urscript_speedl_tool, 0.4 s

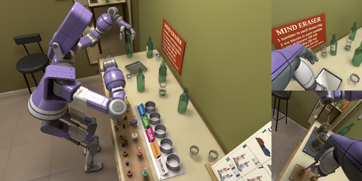R -212 814 979, 0 100 0, -18 0 98, 6, tips 15 32 124, 16 61 126, 6 44 74, -10 41 66. L -96 684 1317, -2 91 -41, -100 0 6, 74, tips 15 -2 124, 23 -91 126, 7 -91 126, -10 -40 66. Base. Camera 956, -3 69 73, 100 4 0

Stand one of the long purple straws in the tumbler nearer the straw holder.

speedl(in_tool([0.001, 0.000, 0.006, 0.00, 0.00, 0.00]), a=5) # right
rq_move(255) # right
set_thumb([0.002, 0.014, 0.000]) # right
set_index([0.002, -0.018, 0.000]) # right
set_middle([0.000, 0.000, 0.000]) # right
set_ring([0.000, 0.000, 0.000]) # right
speedl(in_tool([0.000, 0.000, 0.000, 0.00, 0.00, 0.00]), a=5) # left
rq_move(59) # left
set_thumb([0.000, 0.000, 0.000]) # left
set_index([0.000, 0.000, 0.000]) # left
set_middle([0.000, 0.000, 0.000]) # left
set_ring([0.000, 0.000, 0.000]) # left
set_base([0.000, 0.000, 0.000])
